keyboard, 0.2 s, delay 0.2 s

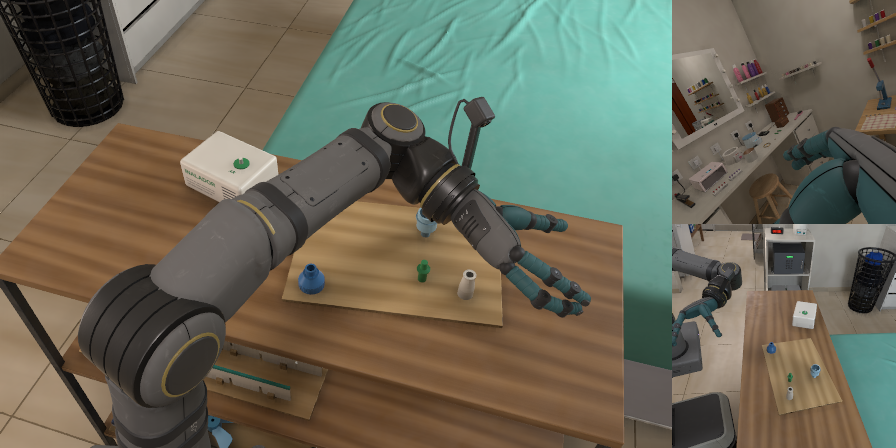R 222 466 386, 93 35 -9, -8 -3 -100, 81, tips 13 -10 103, 18 89 104, 3 90 105. Base. Camera 882, -1 73 68, 100 1 0

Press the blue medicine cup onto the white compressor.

> a1 B 22 43 -2.7
